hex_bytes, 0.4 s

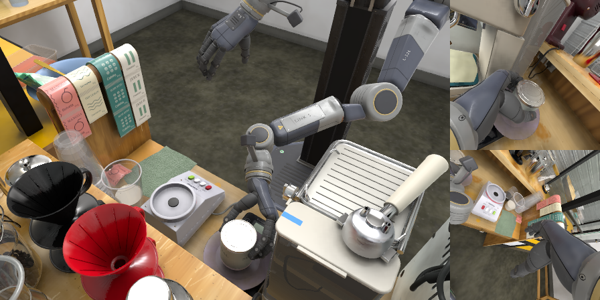R 5 423 707, -12 97 22, -82 3 -57, 96, tips 15 -9 124, 21 102 125, 4 102 125, -13 102 121, -28 102 103. L 28 608 337, -63 43 -64, -71 1 70, 66, tips 14 -8 125, 21 -88 125, 4 -89 125, -13 -88 122, -28 -85 109. Camera 706, 0 71 70, 100 0 0

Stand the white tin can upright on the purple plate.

8008008008008008000008008008008008008008008008008008008008008008007B57FE81E8008008007707FA8748277FE7BE80280D7DA805800800800800800800
